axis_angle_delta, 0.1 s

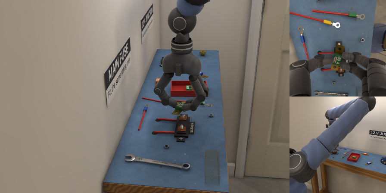R 708 -34 52, 0 0 -100, -99 10 0, 18, tips 0 -23 158, 15 21 160, -15 16 160. Camera 617 902 550, 19 -88 -44, -98 -19 -3

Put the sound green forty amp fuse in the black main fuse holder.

position: -0.8 2.9 -0.4; rotation: 0.09 0.00 1.00 6.0; gripper: 0.4; thumb: 0.0 0.3 -0.1; index: 0.0 -0.4 -0.1; middle: 0.0 -0.4 -0.2
